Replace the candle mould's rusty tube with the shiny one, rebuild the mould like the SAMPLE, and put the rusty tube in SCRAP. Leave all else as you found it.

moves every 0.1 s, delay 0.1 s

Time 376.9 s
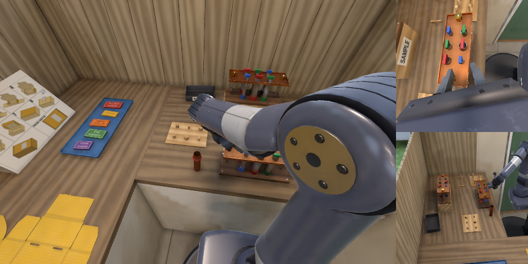C548 R535621344561578514522501403042e531527274

R468497502505490482500
R468497502506490482500
R468497503507490483500
R467496503508490483500
R467496503508490483500
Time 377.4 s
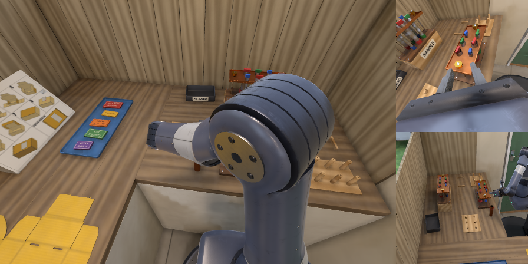C548 R517619345578552535540500409042e515532280

R466501502508490484500
R462508502509490485500
R466517502508492487500
R477525502507493489500
R488526501506494492500
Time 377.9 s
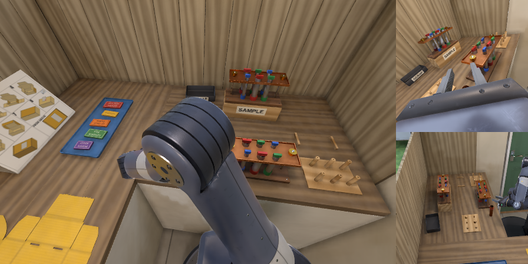C548 R497622346581521555556500417042e494544285

R496520500504496495500
R500512500503498497500
R501505500
hold
hold
